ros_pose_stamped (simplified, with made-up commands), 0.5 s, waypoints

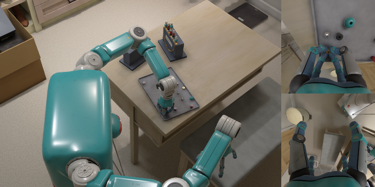R 528 -178 301, 0 0 -100, 0 100 0, 126, tips 0 -73 123, 72 0 123, 0 72 123, -72 0 123. L 401 252 24, 0 0 -100, 40 91 0, 9, tips 0 11 123, 11 0 123, 0 -11 123, -11 0 123. Base. Camera 173 -791 1514, 6 61 -79, 100 -8 1
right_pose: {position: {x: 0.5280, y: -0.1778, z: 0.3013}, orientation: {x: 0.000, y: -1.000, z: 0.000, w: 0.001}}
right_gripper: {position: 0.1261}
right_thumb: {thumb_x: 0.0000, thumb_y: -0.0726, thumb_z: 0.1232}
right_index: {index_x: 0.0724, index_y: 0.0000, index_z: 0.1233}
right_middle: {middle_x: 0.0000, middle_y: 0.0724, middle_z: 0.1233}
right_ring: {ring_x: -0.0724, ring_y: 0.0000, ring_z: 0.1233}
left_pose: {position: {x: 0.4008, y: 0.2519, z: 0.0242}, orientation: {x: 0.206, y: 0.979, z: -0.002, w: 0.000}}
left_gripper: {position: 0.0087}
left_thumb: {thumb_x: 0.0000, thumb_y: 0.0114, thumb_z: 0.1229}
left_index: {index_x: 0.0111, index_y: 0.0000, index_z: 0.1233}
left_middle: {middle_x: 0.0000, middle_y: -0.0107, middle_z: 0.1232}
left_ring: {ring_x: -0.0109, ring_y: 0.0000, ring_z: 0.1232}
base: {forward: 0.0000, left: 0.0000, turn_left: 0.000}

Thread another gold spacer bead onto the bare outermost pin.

right_pose: {position: {x: 0.5279, y: -0.1782, z: 0.3016}, orientation: {x: 0.000, y: -1.000, z: 0.000, w: 0.001}}
right_thumb: {thumb_x: 0.0000, thumb_y: -0.0725, thumb_z: 0.1232}
right_middle: {middle_x: 0.0000, middle_y: 0.0723, middle_z: 0.1233}
right_ring: {ring_x: -0.0723, ring_y: 0.0000, ring_z: 0.1233}
left_pose: {position: {x: 0.3842, y: 0.2934, z: 0.0942}, orientation: {x: 0.206, y: 0.979, z: -0.002, w: 0.001}}
left_gripper: {position: 0.0000}
left_thumb: {thumb_x: 0.0000, thumb_y: 0.0055, thumb_z: 0.1201}
left_index: {index_x: 0.0030, index_y: 0.0000, index_z: 0.1192}
left_middle: {middle_x: 0.0000, middle_y: -0.0017, middle_z: 0.1192}
left_ring: {ring_x: -0.0027, ring_y: 0.0000, ring_z: 0.1189}
base: {forward: 0.0002, left: 0.0000, turn_left: 0.000}
